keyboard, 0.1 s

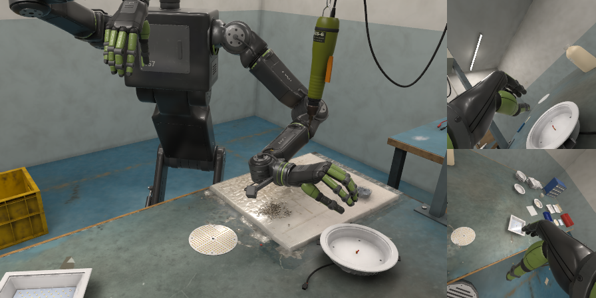R -192 185 860, 0 100 0, -17 0 -99, 96, tips 15 -12 123, 21 106 124, 4 106 125, -13 107 122, -28 104 102. L 277 457 725, 73 50 -46, -33 86 40, 25, tips 15 -27 127, 21 -66 129, 3 -67 129, -14 -66 126, -31 -65 112. Camera 591, 1 41 91, 100 -2 0

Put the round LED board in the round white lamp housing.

L> a18 r10 w9 i1 q2 j2 z71 thumb 0 6 -1 index -1 -4 -1 middle 0 -4 -1 ring 1 -3 -1 little 1 -3 -1
